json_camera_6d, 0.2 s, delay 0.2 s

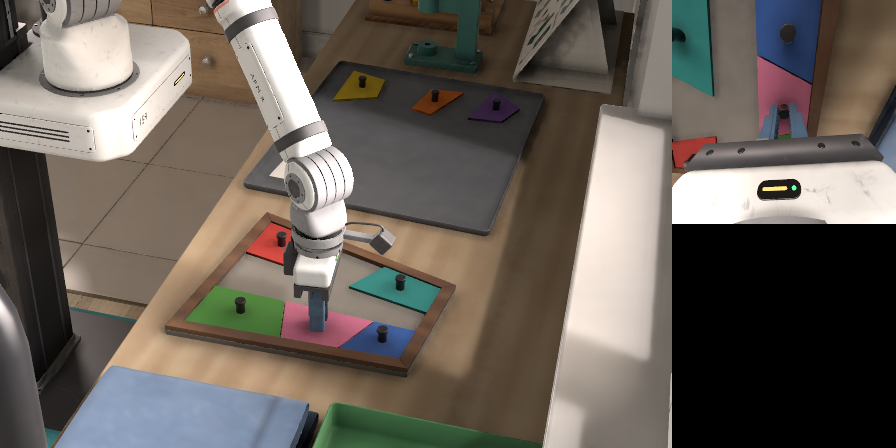R -24 128 1511, -1 83 56, -16 55 -82, 14. Base. Camera 984, 1 -83 -56
{"arm": {"position": [-0.024, 0.128, 1.511], "rotation": [0.986, 0.098, -0.131, -0.164, 0.552, -0.818], "gripper": 0.014}, "base": [0.000, 0.000, 0.000]}

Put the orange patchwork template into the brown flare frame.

{"arm": {"position": [-0.024, 0.128, 1.511], "rotation": [0.987, 0.101, -0.129, -0.163, 0.552, -0.818], "gripper": 0.027}, "base": [0.000, 0.000, 0.000]}
